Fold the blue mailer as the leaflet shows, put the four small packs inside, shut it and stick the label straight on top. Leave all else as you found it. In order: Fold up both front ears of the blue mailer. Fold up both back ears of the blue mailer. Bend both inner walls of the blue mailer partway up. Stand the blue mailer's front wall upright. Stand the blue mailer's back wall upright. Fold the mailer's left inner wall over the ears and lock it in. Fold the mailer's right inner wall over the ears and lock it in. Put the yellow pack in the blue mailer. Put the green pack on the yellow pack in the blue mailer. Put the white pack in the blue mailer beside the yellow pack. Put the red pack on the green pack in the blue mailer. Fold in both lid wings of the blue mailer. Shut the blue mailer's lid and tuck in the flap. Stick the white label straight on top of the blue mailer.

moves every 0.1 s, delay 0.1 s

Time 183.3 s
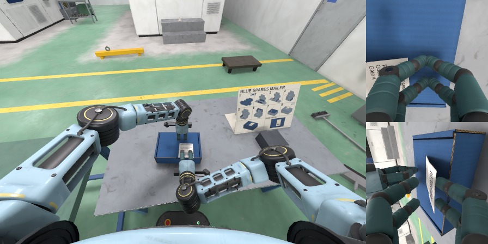C550 R504641313500550586500586450021t519481631i519519631m481519631r481481631e574595285 L498649345500600501500499600000t519503629i519495630m481497629r481506629e441567302 E500550

R530489492 L499511480
R532491495 L500512490
R533491496 Lt500473481i500541464m500538466r500462469
R534492496 Lt500478486i500535473m500531475r500469477
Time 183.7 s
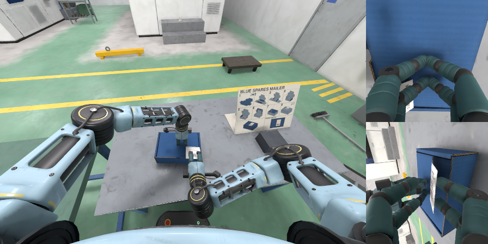C550 R513638311500550586500586450022t519481631i519520631m481519631r481481631e583592285 L498652340500600500500500600000t519503629i519495630m481497629r481506629e438567302 E500550

R535491497i500501501 L500503498t500484491i500527482m500524484r500476485
R529493497 L500501498t500490494i500518489m500516490r500485491
L500497498t500496498i500508496m500506496r500494497
R508498499 L500492493t500485492i500523485m500521486r500479487
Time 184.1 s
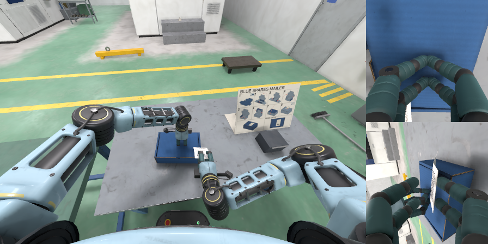C550 R523635310500550586500586450023t519481631i519521631m481519631r481481631e593587282 L498652340500600500500500600000t519505630i519495630m481497630r481507629e438567302 E500550

Ri500499500 L499487484t500474482i500537468m500535469r500464471
L499488475t500470478i500542461m500539463r500460465
L499496469
L500505472t500471479i500542462m500539464r500461466
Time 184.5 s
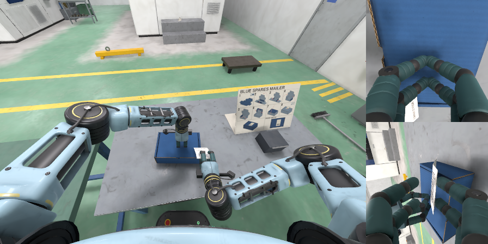C550 R525635309500550586500586450023t519481631i519520631m481519631r481481631e595586281 L498649335500600501500499600000t519504629i519495630m481497629r481506629e435565302 E500550

L500512481r500461466
L499512490
L499508496t500474481i500540465m500537467r500463469
Lt500479487i500534474m500531476r500469478
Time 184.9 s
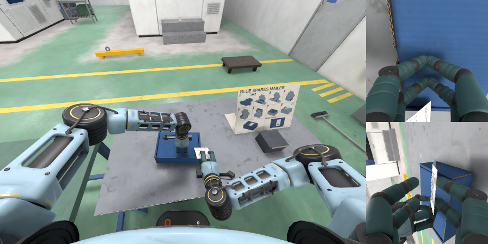C550 R525635310500550586500586450023t519481631i519520631m481519631r481481631e595586281 L498652329500600500500500600000t519504629i519495630m481497629r481506629e433566302 E500550

Lt500485491i500526482m500523484r500477485
Ri500499499 Lt500491495i500518490m500515491r500486492
Lt500497499i500508496m500505497r500495498
Lt500501500i500501499m500499500r500501500
Lr500501500
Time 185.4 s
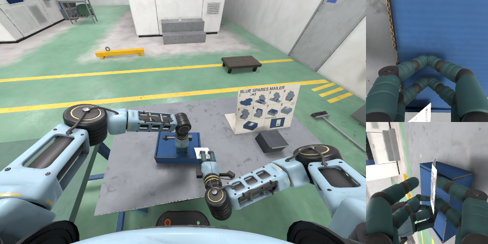C550 R525635310500550586500586450022t519481631i519519631m481519631r481481631e595586281 L498652329500600500500500600000t519506629i519495630m481496629r481508629e433566302 E500550

Lt500488493i500519488m500518489r500483490
Lt500502502i500499502m500498502r500502502
R500499499i500501501 L500501499t500502502i500499502
Lm500498502r500502502
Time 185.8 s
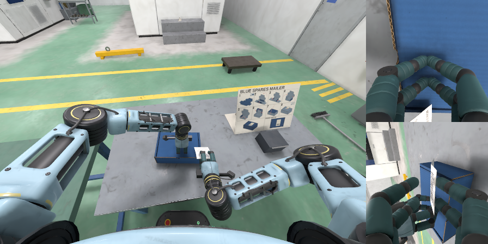C550 R525635310500550586500586450022t519481631i519519630m481519631r481481631e595586281 L498653329500600500500500600000t519506629i519494629m481496629r481508629e433566302 E500550

Rt500488500i500514501m500511500r500489500 L500498499t500517501i500483501m500482501r500515501
Ri500515500 L500493500t500525500i500474500m500469499r500527500
Ri500516499 L497481500t500525500i500474499m500467498r500529499
Ri500510499 L493467499i500485499m500484499r500516499e488479502
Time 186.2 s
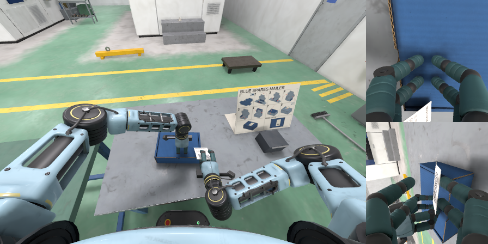C550 R525635310500550586500586450039t519473631i519528632m481526631r481474631e595586281 L498652329500600500500500600021t519520631i519482632m481482632r481520631e433566302 E500550

Ri500506499 L480461497t500504500i500495500m500497500r500503500
L465464496t500499500m500504501r500496501
Ri500500499 L450471495t500497500i500501500m500504501
Ri500498500 L441476495r500497500
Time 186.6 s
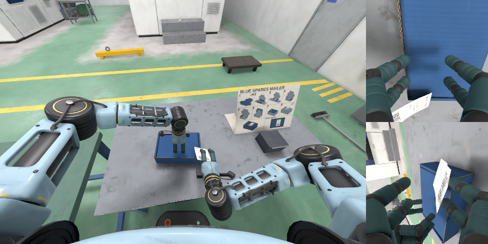C550 R525635309500550586500586450052t519469631i519538631m481530631r481470631e595586281 L493642329500600501500499600048t519533631i519468631m481467631r481534631e426559302 E500550

Ri500496500 L436479494
Ri500496501 L435479494m500501500r500499500e446483476
Ri500496501 L446483494
Ri500496501 L465489495
